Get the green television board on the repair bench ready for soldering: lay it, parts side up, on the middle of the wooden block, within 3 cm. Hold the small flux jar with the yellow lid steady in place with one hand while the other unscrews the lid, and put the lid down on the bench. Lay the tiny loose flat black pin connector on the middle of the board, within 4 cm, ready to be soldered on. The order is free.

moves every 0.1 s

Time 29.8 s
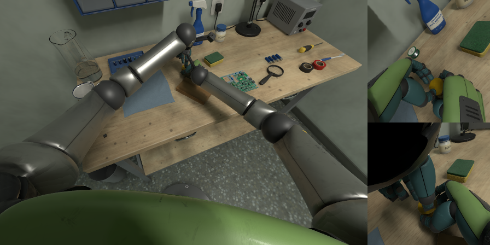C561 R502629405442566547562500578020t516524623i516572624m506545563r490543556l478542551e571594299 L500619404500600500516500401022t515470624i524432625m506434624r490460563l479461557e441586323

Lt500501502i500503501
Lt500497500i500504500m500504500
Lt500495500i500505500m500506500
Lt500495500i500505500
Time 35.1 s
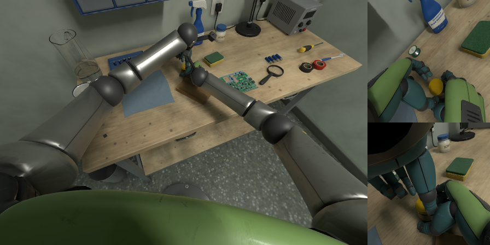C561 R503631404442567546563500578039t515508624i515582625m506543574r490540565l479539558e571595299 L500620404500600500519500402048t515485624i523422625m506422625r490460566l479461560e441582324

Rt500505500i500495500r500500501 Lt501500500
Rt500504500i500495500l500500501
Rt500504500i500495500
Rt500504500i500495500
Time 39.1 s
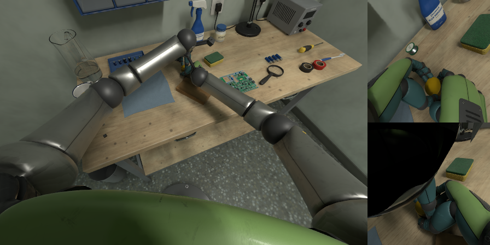C561 R503631404442567547563500578028t516516624i516572625m506545563r490543556l478542551e571595299 L499624404500600500519500402036t514479624i524428625m506429625r490459557l478459552e440584323

L500489500t502487498i499508499m500507498r500499499
Rt502520496i501481495 L500492501t501490498i499505499m500504499l500499499
Rt501514498i500487497r500501499 Lr499499499
L500499500t501486497i499507499m500506499r499499499
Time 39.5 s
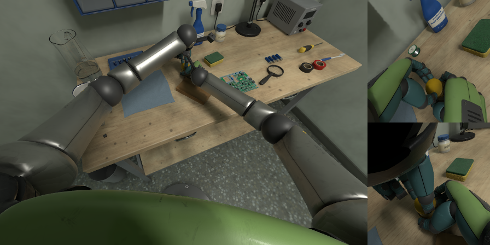C561 R503631404442567547563500578027t517516624i515571625m506545563r490543556l478542551e571595299 L499621405500600500519500402030t514476624i524430625m506432624r490458556l478458551e440582324

Rt501517497i501484496
Rt501520496i502481495
Rt501523496i503479495 L497494501500500499500
L493486503499500499500
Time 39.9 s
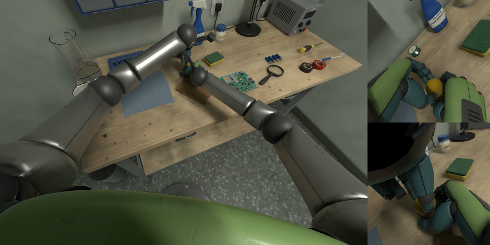C561 R503631404442567547562500578027t517516624i515571625m506545563r490543555l478542550e571595299 L499620405500600500519500402030t514477624i524431626m506433625r490458556l478458551e440582324

L483487508497500497500
Ri503479494 L472494514495500495500
L465502517494500494500
L465505516494500494500
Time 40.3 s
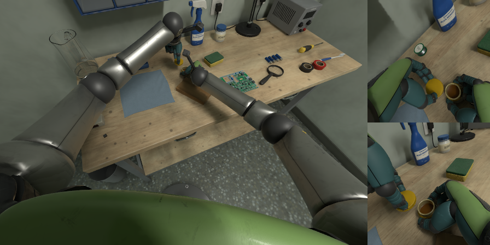C561 R503631404442567547563500578027t517516625i515571625m506545563r490543555l478542550e571595299 L488617409507600493519492402030t514477624i524431626m506433625r490458556l478458551e435580325

L475513512495500495500
L487522507
L495526503499500499500t502486497m499506498r500499500e498507497
L499525500e499507497
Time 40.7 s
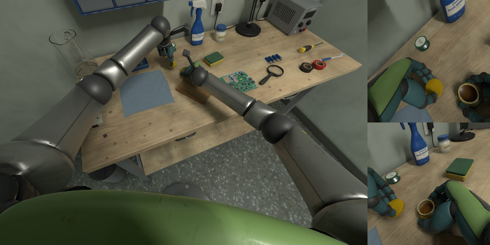C561 R503631404442567547563500578027t517516625i516571625m506545563r490543555l478542550e571595299 L481625413512599488518486403030t514477624i524431626m506433625r490457556l478458551e432581324

L500520500
L501514500m500506498
L500507500
Lt502485496i499507498
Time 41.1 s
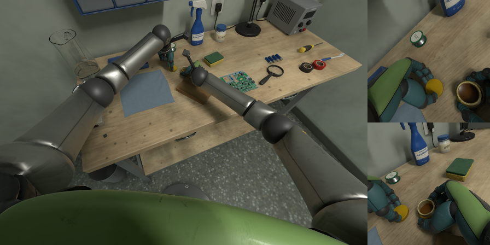C561 R503631404442567547563500578027t517516625i516571625m506545563r490543555l478542550e571595299 L481630413512599488519486403030t515477624i524431625m506433625r490457556l478458551e433583323

Lt502483496i499508498m500507498
Lt503480495i499509498
Rt500519496i502482495 Lt502482496i499508498
Rt500508499i501493499 L500501500t501493498i500503499m500503499
R500501500t500499500i500501500 L500500500t500501500i500499500m500499500
Rt500499500i500501500 Lt500501500
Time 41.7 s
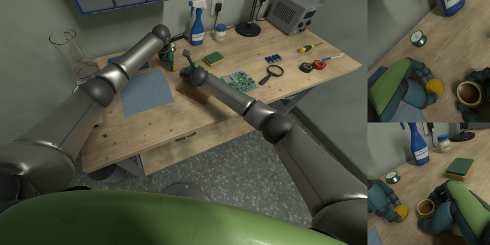C561 R503631404442567547563500578029t517515625i516573625m506545563r490543555l478542550e571595299 L481630413512599488519486403031t515478624i524430625m506433625r490457556l478458551e433583323

Rt500499500i500501500 Lt500502500i500498500m500498500
Rt500498500i500502500 Lt500502500i500497500m500497500
Rt500496500i500505500m500500501r500500501 L500499500t500505500i500495500m500495500
Rt499491500i500513500m500499505r500499502l500500503 L500490500t500511500i500490500m500489500r500500503l500500503
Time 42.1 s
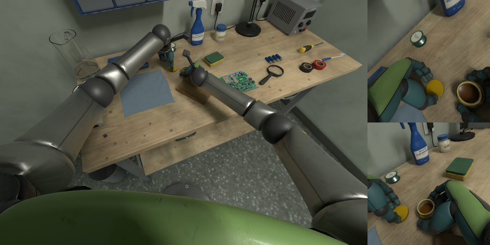C561 R503631404442567546563500578035t517511625i516577625m506545563r490543556l478542551e571595299 L481630412512599488519486403039t515481624i524426625m506428625r490457556l478458551e433583323

R500499500i499513500m500500506r500498506l500499503 L500479500t500515500i500489500m500486500r500503506l501502505
R506494496t498496500i499508500m500500506r500497505l501498506 L498471497t500508500r500501504l500501503
R513488490m500500505r500499506l501499503 L495468494r500502504l501502505
R518480486m500499504r500499505l501498503 L488464488r500502503
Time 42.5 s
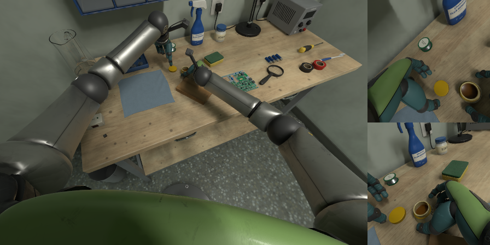C561 R507627401442567547563500578046t515505625i515587626m506545571r490540563l478540556e575595298 L480617411512599489519486403060t514492624i524416625m506416625r490459562l478461557e430580324

R520471484t500501500m500499504l501499503e532492495 L482462481r500502503
R522465482r500500502e534487495 L480466480r500500502l500500502
R523464481e533487494 L484473483
R520469484l500500501e527489494 L491484490t501499500r500499501
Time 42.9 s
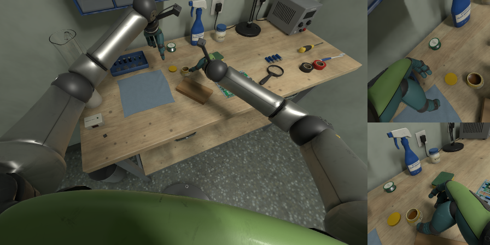C561 R516613394442567547563500578045t515506625i515587626m506544574r490540566l479539559e589591295 L472603403512599489519487403060t514491624i524416625m506416625r490460565l478461560e419578322

R515475488e520491495 L497494496r500500501
R509485493 Lr500500501
hold
hold
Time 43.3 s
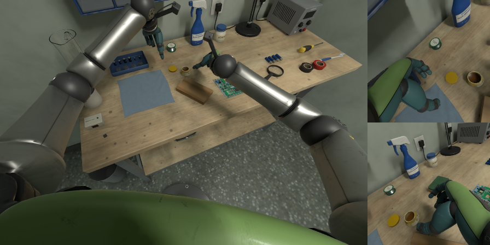C561 R519607391442567546562500578044t515506625i515587626m506544574r490540566l479539559e595588293 L472603402512599488519486403060t515491624i524416625m506416625r490460566l478461560e418577322

hold
hold
Lt500502501i499497501m500503500
Lt500507501i497491501m499519492
Lt500515500i494484500m499535474
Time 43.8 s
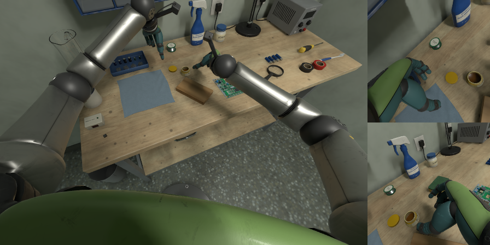C561 R519607391442567546562500578044t515506625i515587626m506544574r490540566l479539559e595588293 L472603402512599488519486403061t515496625i522409626m505429620r490460566l478461560e418577322

Lt500517498i494483498m500534458
Lt500514498i494489497m501519465
Li498495498m501506481
Li498498499m501502493
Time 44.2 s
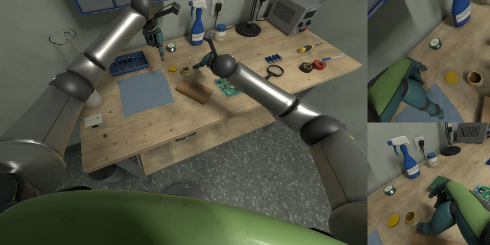C561 R519607391442567546562500578044t515506625i515587626m506544574r490540566l479539559e595588293 L472603402512599488519486403070t515512623i516397625m506457579r490460566l478461560e418577322

Lm500500494
hold
hold
hold
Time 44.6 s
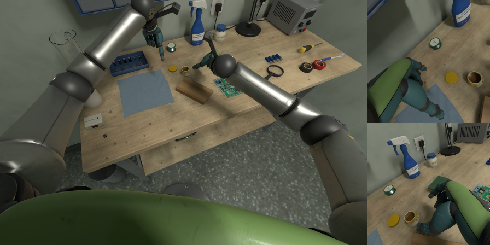C561 R519607391442567546562500578044t515506625i515587626m506544574r490540566l479539559e595588293 L472603402512599488519486403071t515512623i515396624m506456574r490460566l478461560e418577322

Le507509499
Le514518497
Le517520496
Le518518496
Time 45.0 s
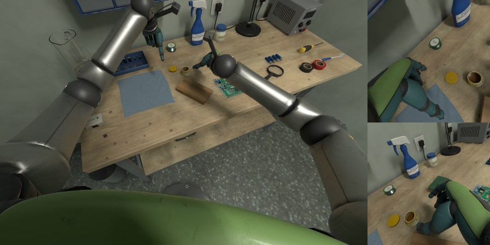C561 R519607391442567546562500578044t515506625i515587626m506544574r490540566l479539559e595588293 L472603402512599488519486403071t515512623i515396624m506456574r490460566l478461560e423583321

Le519517496
L500501500e515513497
Le507506498
hold
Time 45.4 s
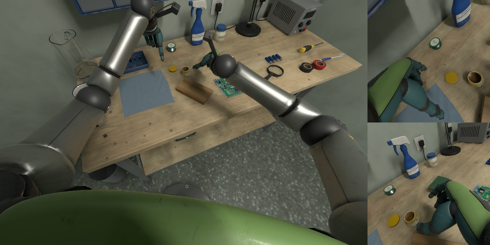C561 R519607391442567546562500578044t515506625i515587626m506544574r490540566l479539559e595588293 L472603402512599488519486403071t515512623i515396624m506456574r490460566l478461560e429589320

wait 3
Rt500499500i500501500
Rt500495500i500506500
Rt500489500i500513500
Rt500485499i501515499
Rt500487498i501511498
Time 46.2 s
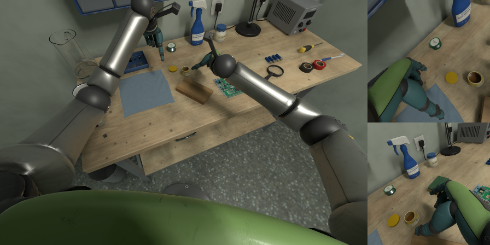C561 R519607391442567546562500578062t515495625i515601625m506544574r490540566l479539559e595588293 L472603402512599488519486403071t515512623i515396624m506456574r490460566l478461560e429589320

hold
hold
hold
hold
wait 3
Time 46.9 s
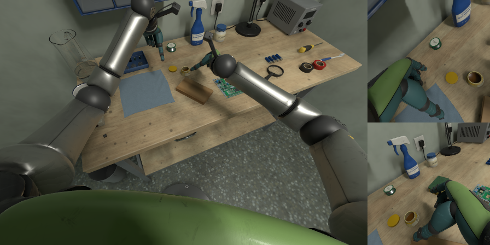C561 R519607391442567546562500578071t515488623i516605624m506544574r490540566l479539559e595588293 L472603402512599488519486403071t515512623i515396624m506456574r490460566l478461560e429589320

R507501500500496497500t500510501i499496501 L491500487501505500500t500491501i500504501
R514502500499492493500t500515501i499490501 L482500472502511500500t500485501i500510501
R519502500499490491500t500515499i500488501 L475500461503515500500t500485500i500512501
R520503501498488490500t500512493i500490499 L471500456503517501500t500488494i500509499
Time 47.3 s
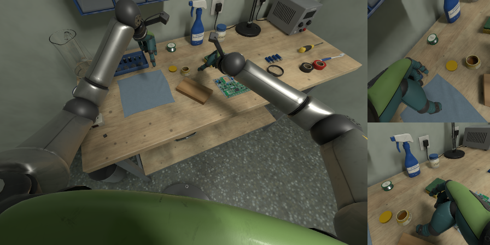C561 R526609391444573539552495585049t515504623i515592626m506544574r490540566l479539559e600585292 L464603390509599490502490401049t515497624i515408626m506456574r490460566l478461560e418595313

R521504501498487489500t500513484i500490490 L470500453502518501500t500488487i500509490
R522503500499487489500t501510485i501489484 L470501453502518501500t501490484i501511484
R522504500499488489500t501509489i501490484e516480497 L470503452502518501500t501491488i501510484
R521504500498488489500t501511496i501491491 L470504452502518500500t501489494i501510491
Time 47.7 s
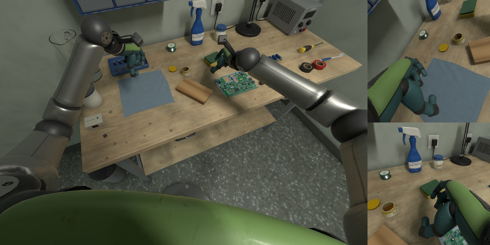C561 R534610391450582528536490593030t516516608i516579610m506544574r490540566l479539559e607577291 L453603372505600492479493402031t516484608i516421610m506456574r490460566l478461560e399600298

R521503500498487489500t500507499i501490497 L469507453502518500500t501490498i501510497
R522504500498487489500t500503500i501495500 L469511453502517500500t500496500i501505500
R521503501498487489500i501495500 L470514454502516500500i501505500
R521503501499488489500i500496500 L471516455502515501500t500501500i501504500
